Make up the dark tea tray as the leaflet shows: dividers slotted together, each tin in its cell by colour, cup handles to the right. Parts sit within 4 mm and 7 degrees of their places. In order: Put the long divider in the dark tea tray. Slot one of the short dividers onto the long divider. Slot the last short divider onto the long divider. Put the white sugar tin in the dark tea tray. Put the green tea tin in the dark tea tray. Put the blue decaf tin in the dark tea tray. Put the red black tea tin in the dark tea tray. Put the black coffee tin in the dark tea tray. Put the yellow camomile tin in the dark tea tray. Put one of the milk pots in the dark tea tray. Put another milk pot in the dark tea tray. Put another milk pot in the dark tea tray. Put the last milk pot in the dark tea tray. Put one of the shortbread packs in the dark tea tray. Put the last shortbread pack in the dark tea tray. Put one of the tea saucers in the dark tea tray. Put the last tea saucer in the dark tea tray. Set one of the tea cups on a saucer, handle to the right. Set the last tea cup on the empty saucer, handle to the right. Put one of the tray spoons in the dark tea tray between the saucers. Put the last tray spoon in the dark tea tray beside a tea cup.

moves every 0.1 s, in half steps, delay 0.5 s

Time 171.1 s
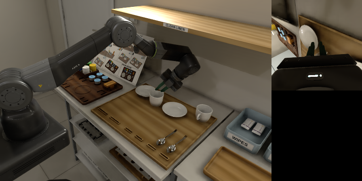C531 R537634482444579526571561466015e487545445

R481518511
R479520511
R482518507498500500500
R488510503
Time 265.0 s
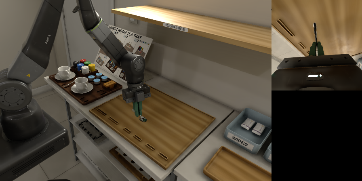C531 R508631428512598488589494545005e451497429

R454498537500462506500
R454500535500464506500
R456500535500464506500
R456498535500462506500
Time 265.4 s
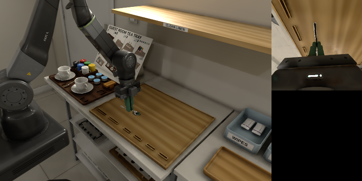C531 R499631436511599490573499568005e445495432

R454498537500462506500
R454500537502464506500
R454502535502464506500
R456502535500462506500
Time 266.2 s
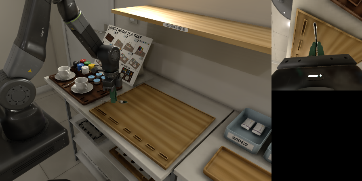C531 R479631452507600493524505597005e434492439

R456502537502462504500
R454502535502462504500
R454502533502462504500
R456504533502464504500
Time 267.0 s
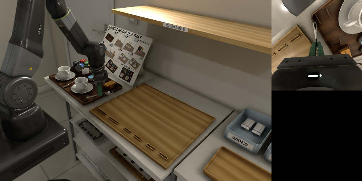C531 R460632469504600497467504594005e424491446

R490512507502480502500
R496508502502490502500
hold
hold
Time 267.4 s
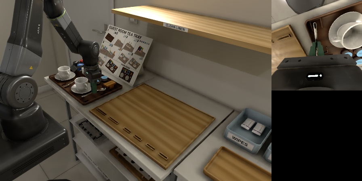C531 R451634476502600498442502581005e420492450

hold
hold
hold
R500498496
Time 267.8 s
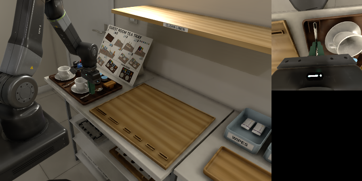C531 R449637478500600499430500571005e420494453

hold
R500500498
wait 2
R500504498500498500500
R502510498
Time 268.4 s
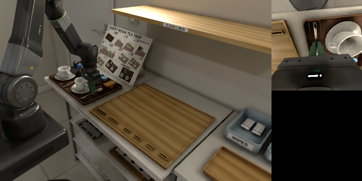C531 R449637478500600500430500571005e420494453

R502516498500498500500
R500516498500498498510
R498510498500500498509
R498502498502500500500
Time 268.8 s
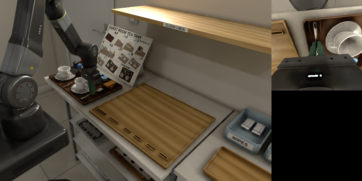C531 R449637478500600500430500571005e420494453

hold
hold
hold
hold
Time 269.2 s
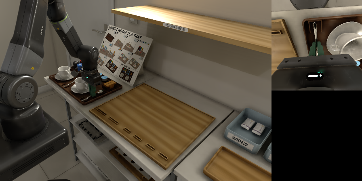C531 R449641478500600499429501570006e421496456

hold
R500470500
R500438500500500500503
R496412498
R490400499500500500514
R462410506
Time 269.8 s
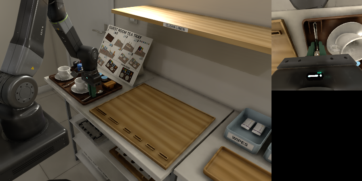C531 R449641477500600500429500570014e422496457

R429434512498500500510
R405460516
R395478518500500500509
R391486520
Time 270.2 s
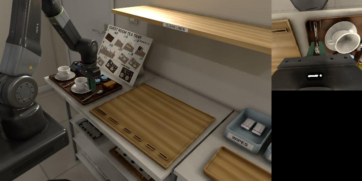C531 R449629478500600500429500570014e417489446

R391486520500500502509
R391486520
R391486520500500502510
R391486520
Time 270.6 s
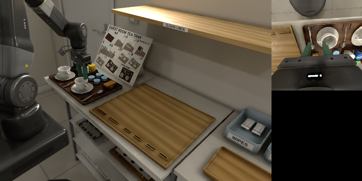C531 R436614480501600500429501570038e405483431

R393486520500500502504
R413490515
R437494510
R466496506
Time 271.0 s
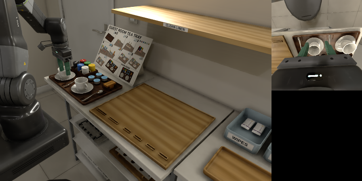C531 R415611484501600500429501570056e396481427

hold
hold
hold
hold
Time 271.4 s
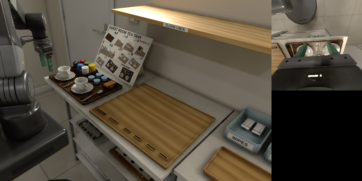C531 R390608489501600500429501570070e391481426

hold
R502500500
hold
R502500500
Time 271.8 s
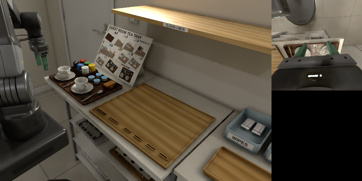C531 R385607490501600500429501570070e389481426

hold
R502500498
hold
hold
hold
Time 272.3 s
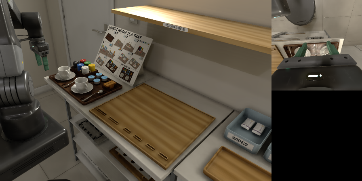C531 R386607490500600500429501570070e389482426

hold
hold
hold
hold
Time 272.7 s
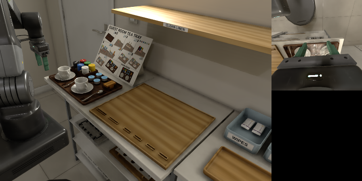C531 R386607490500600500429500570070e389482426

hold
hold
hold
hold
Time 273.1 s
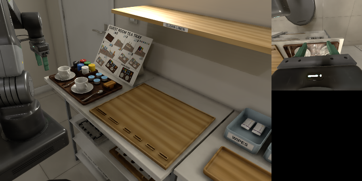C531 R386607490500600500429500570070e389482426

done
